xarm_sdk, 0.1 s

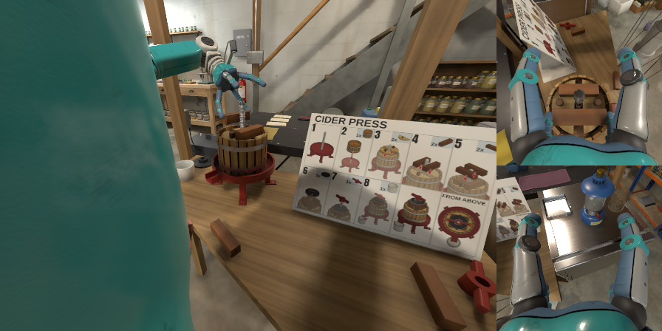R 484 -365 1106, 77 28 -57, -13 -80 -58, 126, tips 0 -72 123, 73 0 123, 0 89 114, -89 0 114. L 369 537 1023, 19 -79 -58, -57 -57 59, 126, tips 0 73 123, 73 0 123, 0 -77 120, -77 0 120. Base. Head 60 30. Camera 122 78 1099, 43 75 -50, 86 -50 0
right.set_servo_cartesian([484.1, -365.2, 1106.3, -134.1, -35.7, -40.4])
right.set_gripper_position(850)
right.move_thumb(0.0, -72.3, 123.0)
right.move_index(72.7, 0.0, 123.1)
right.move_middle(0.0, 89.1, 113.8)
right.move_ring(-88.7, 0.0, 113.9)
left.set_servo_cartesian([368.9, 537.2, 1022.7, 134.7, -34.2, -15.5])
left.set_gripper_position(850)
left.move_thumb(0.0, 72.9, 122.8)
left.move_index(73.1, 0.0, 122.9)
left.move_middle(0.0, -77.4, 120.1)
left.move_ring(-77.0, 0.0, 120.0)
base.move(0.0, 0.0, 0.0)
head.move(59.9, 30.0)

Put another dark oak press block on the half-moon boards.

right.set_servo_cartesian([484.1, -365.3, 1106.2, -134.1, -35.6, -40.4])
right.move_thumb(0.0, -72.4, 123.0)
right.move_index(72.4, 0.0, 123.0)
right.move_middle(0.0, 89.2, 113.8)
right.move_ring(-88.8, 0.0, 113.8)
left.set_servo_cartesian([370.4, 535.3, 1009.5, 134.6, -34.2, -15.5])
left.set_gripper_position(822)
left.move_thumb(0.0, 73.0, 122.8)
left.move_index(72.8, 0.0, 123.0)
left.move_middle(0.0, -64.4, 124.8)
left.move_ring(-63.6, 0.0, 124.8)
head.move(59.8, 30.0)
